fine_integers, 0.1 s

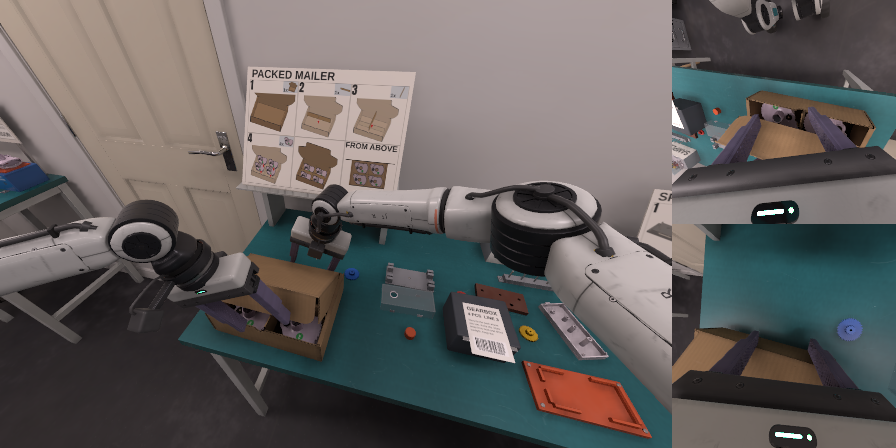R 588 72 60, 23 24 -94, -18 -94 -28, 90. L 391 145 130, 7 -34 -94, 2 94 -34, 86. Base. Head 0 39. Camera 155 0 564, 77 1 -64, 1 -100 0
58836,7172,5976,-28441,3121,-3001,9009,39147,14451,12980,91,30245,-5367,8642,0,0,0,76,6892

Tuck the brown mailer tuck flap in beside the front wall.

58545,7276,5680,-28543,2959,-2903,8998,38533,14742,11282,-724,30236,-5338,8624,-2,1,0,84,6894
